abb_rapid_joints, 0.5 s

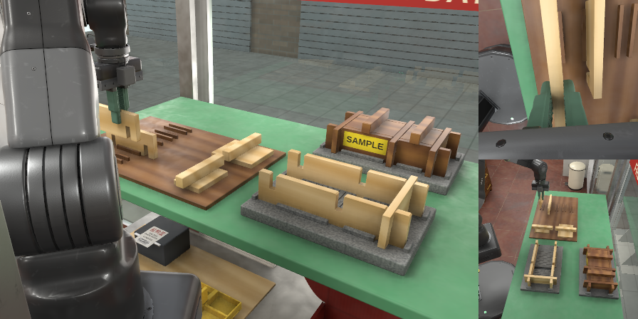R joints -21 35 88 0 57 -39, 534 108 120, 0 0 -100, 86 -50 0, 11. Torso joints 439. Base. Camera -330 -223 431, 90 7 -42, 8 -100 1
MoveAbsJ [-20.6,34.8,87.9,-0.2,57.2,-39.0], vmax, fine, tool0;
g_MoveTo 11.3;
Set_torso [438.9];
Set_base [0.0,0.0,0.0];

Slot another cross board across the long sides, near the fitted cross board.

MoveAbsJ [-10.3,26.2,95.3,-0.2,58.7,-29.8], vmax, fine, tool0;
g_MoveTo 0.3;
Set_base [-0.1,0.0,0.0];
